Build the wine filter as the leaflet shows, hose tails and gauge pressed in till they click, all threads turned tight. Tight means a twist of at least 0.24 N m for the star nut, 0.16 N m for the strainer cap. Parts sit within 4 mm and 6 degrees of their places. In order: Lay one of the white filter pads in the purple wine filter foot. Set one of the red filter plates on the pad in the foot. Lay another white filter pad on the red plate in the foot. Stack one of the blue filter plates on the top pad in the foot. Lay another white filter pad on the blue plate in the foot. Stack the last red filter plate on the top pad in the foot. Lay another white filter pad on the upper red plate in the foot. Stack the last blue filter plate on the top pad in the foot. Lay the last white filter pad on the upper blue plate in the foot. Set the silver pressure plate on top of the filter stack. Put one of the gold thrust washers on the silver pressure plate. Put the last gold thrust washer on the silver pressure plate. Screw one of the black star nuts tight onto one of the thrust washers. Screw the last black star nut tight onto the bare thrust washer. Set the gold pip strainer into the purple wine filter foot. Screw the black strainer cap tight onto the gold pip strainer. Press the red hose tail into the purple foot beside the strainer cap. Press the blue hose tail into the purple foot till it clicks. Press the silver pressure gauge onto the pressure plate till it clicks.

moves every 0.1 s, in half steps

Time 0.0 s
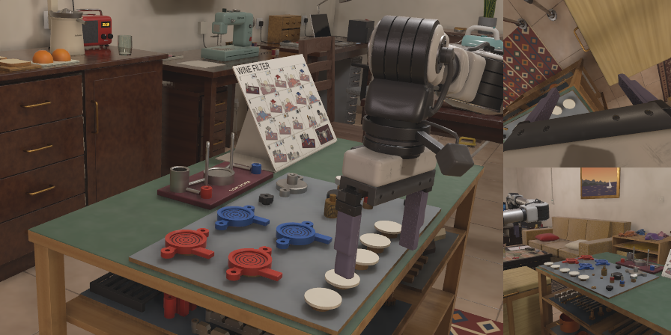C518 R542576402500600500427500432110e590535478

R500500500500500500462
R502502506
R506504518500502500500e512488516
R511510539500508500500e527474535
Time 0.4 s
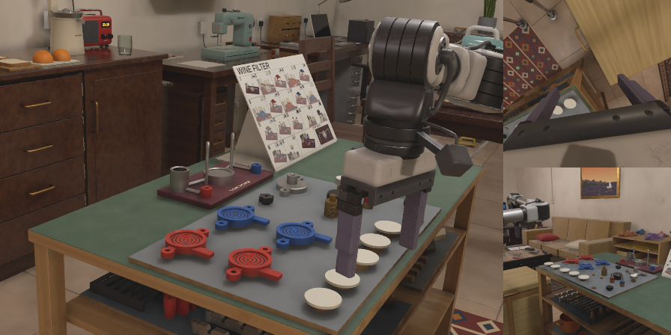C518 R543576405500600500426500433100e591534479

R518514563500512500500
R525522590500516500500
R531526613500518500500
R537530628502522499500
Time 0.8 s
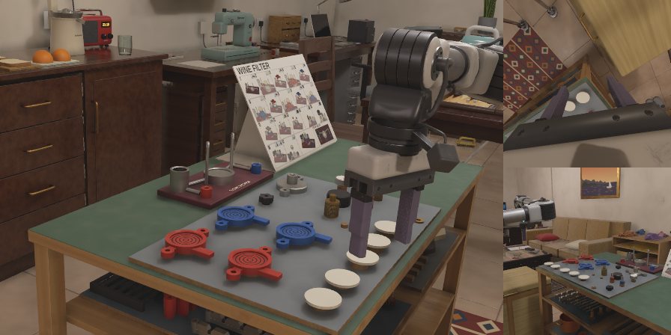C518 R548581424499600500419499442072e602533492

R540532633502522499500
R539532634500522500500
R537532635499522498500
R539532634499524498500
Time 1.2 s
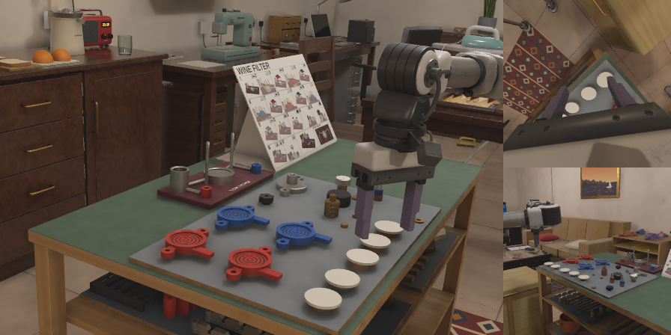C518 R556587451500600499411500455072e621537509

R538532633502524499500
R538532633502522499500
R539532634502522499500
R539530634500524500500
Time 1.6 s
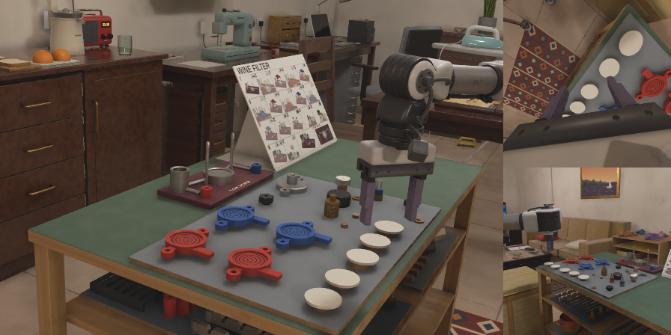C518 R563594477500600500405500470072e641541518

R537532635500524500500e589526522
R536532634500522500500
R539532634502522499500
R538532633502522499500
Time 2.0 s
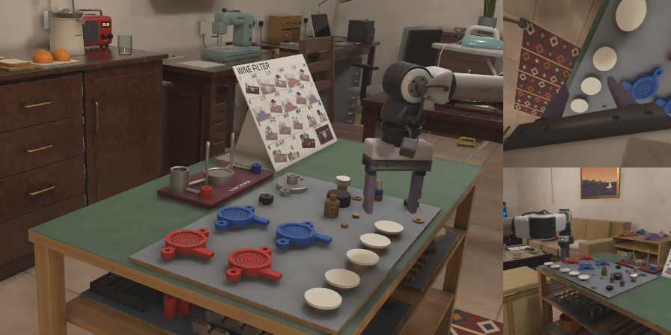C518 R571600504500600500401500485072e658545521

R538530633502522499500
R534530621501520502500
R531530606501518502500
R523532574500514500500
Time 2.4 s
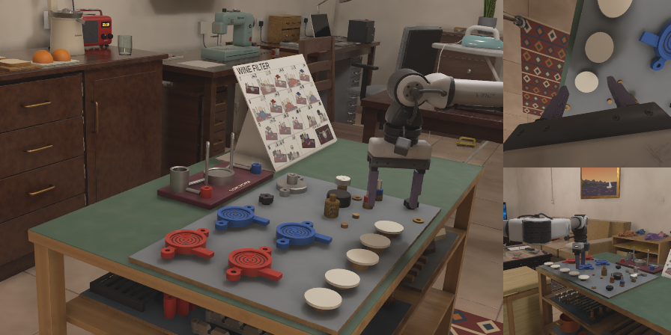C518 R577606527500600499400500499072e668548522

R511532544502508499500
R503526518
R501518504
R500510500
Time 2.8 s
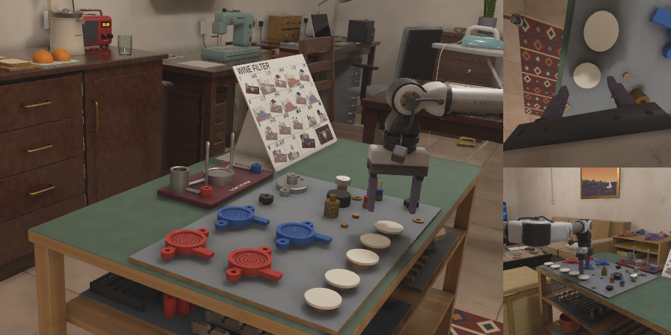C518 R578611531500600500400500501072e668550521

hold
hold
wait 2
R499506498
R500514497
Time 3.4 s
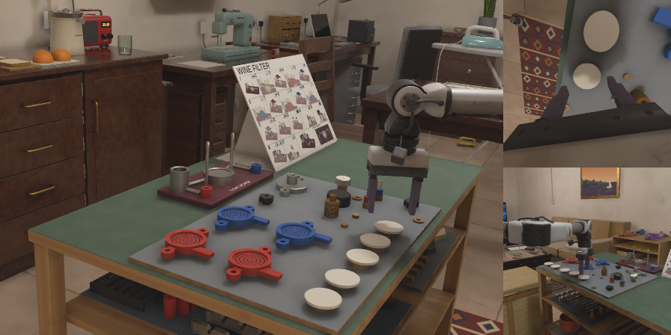C518 R578612531500600500400500501072e668550521

R498528494
R498534494e503526498
R499532496
R500522497
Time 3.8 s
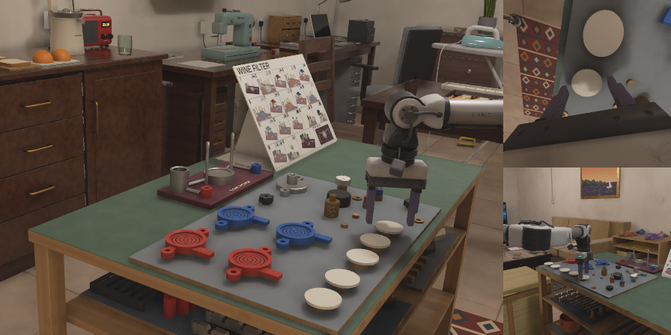C518 R578618530500600500400500501072e668554521

R500510500
R500504500
hold
R500500500500500500483
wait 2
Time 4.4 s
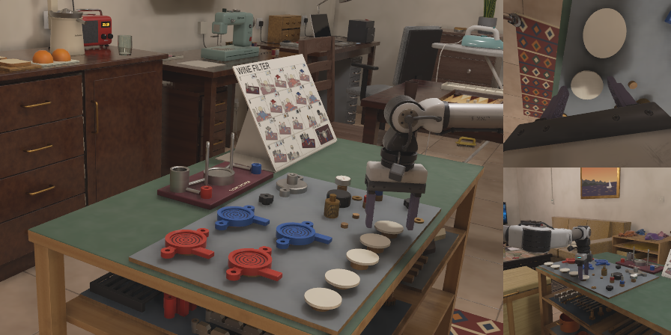C518 R578619530500600500400500501072e668555521

hold
hold
hold
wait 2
R500492500
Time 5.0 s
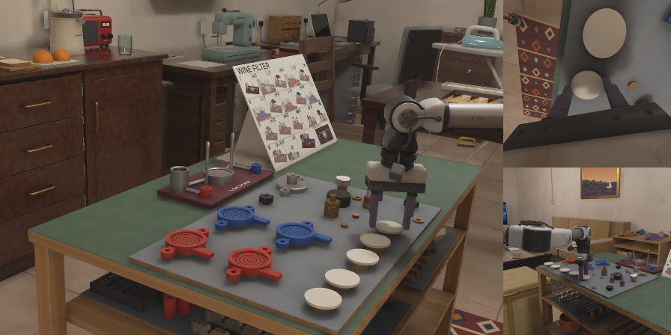C518 R578619530500600500400500501057e668555521

R500480500
R500460500
R500444500
R500436500
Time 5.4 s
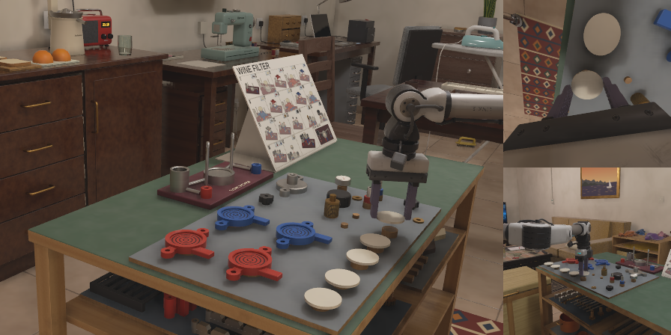C518 R578612530500600500400500501057e668551521

R500436500
R500452500
R500468500
R500486500
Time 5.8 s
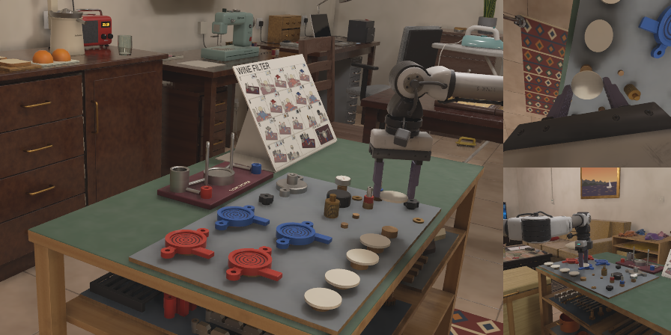C518 R578602530500600500400500501057e668546522

hold
hold
hold
B501499501
B505495503
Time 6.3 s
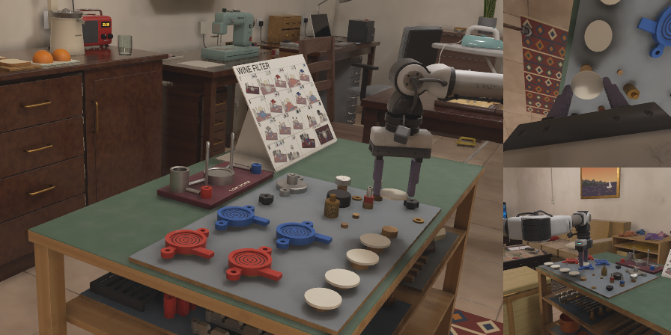C518 R578601530500600500400500501057e668546522

B511490506
B518484509
B524479512
B529473515
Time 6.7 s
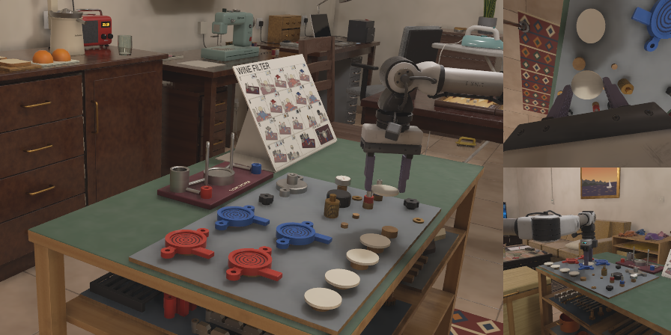C518 R574601536500600500400500498057e665546529

B534469517
B539465519
B543462522
B546459524
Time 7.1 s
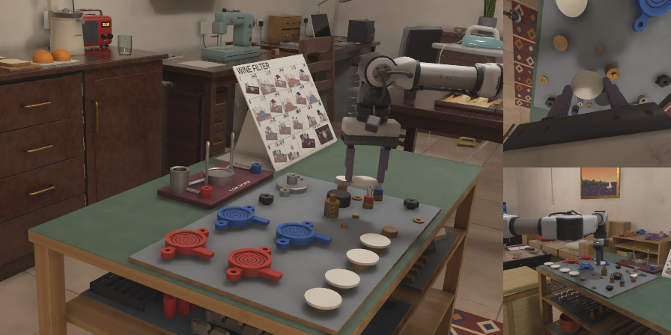C518 R565601550500600500400500493057e657546547

B548457525
B550456525
B551455526
B551455526
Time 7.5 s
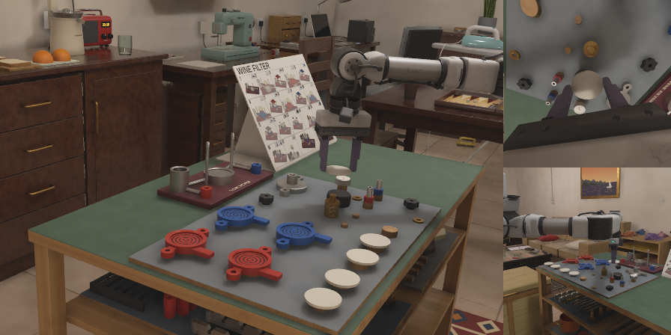C518 R553601566500600500401500486057e645546569

B550455526
B549457525
B547459524
B544461522
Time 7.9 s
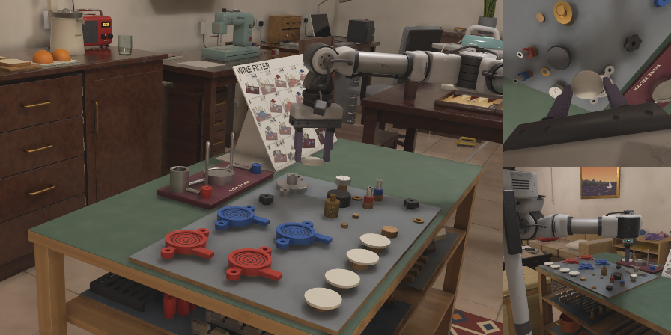C518 R540601581500600500402500479057e632546591

B540464520
B535468518
B530473516
B525478513
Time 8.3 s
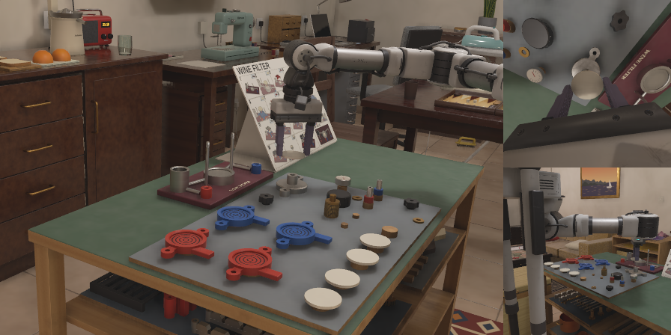C518 R531601591500600500403500474057e621546606

B519483510
B513488507
B507493504
hold
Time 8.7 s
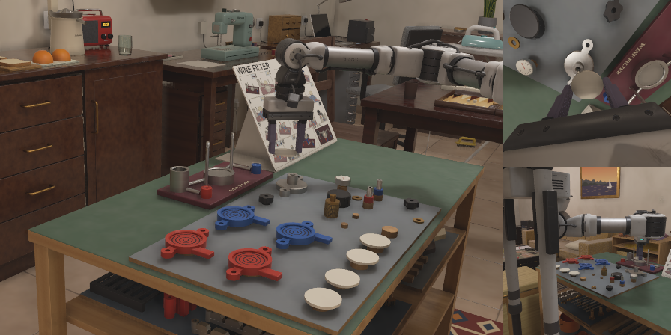C518 R527601595500600500404500472057e616546612

hold
hold
R491500499500506500500
R479502501500512500500
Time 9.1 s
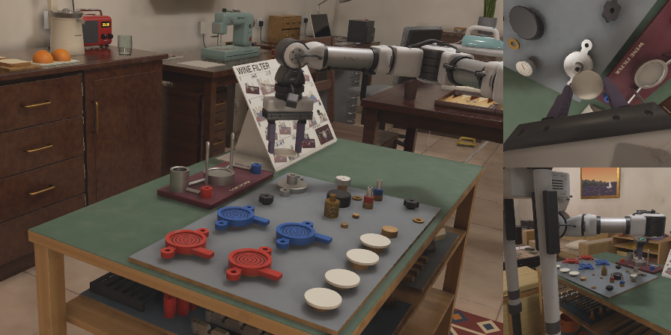C518 R526601594500600500403500475057e616546612

R460504499500524500500
R441508499500534500500
R417510498501548502500
R398512498501560502500
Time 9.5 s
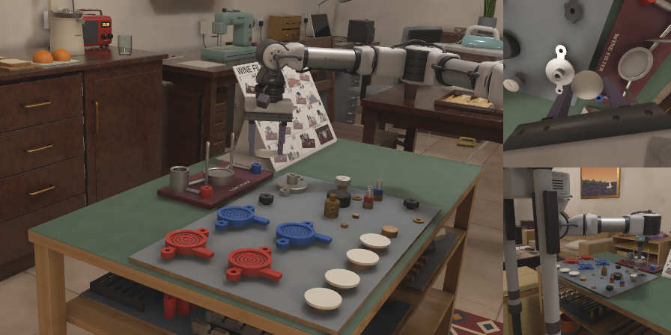C518 R513603594500600500400500501057e605546609

R387512498501568502500
R387514498500568500500
R403516499501558502500
R423516498501546502500
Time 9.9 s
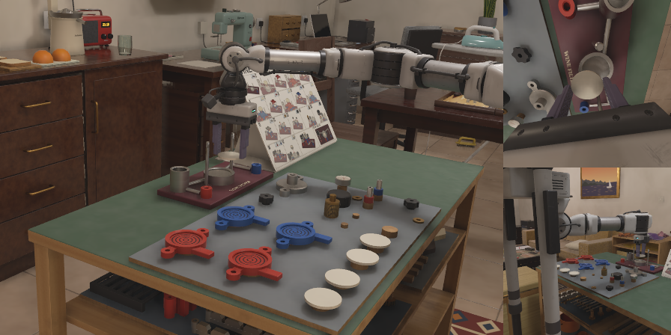C518 R493606594500600500410501543057e585547596

R451522500501528502500
R475526500501514502500
R492524501
R499512503
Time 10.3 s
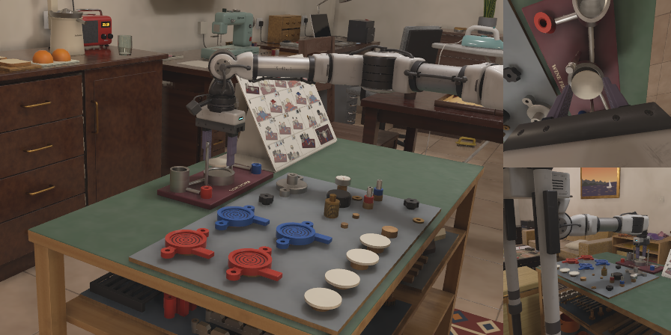C518 R488610594500600500414500551057e579549591

R500504500
hold
hold
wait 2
R502512499
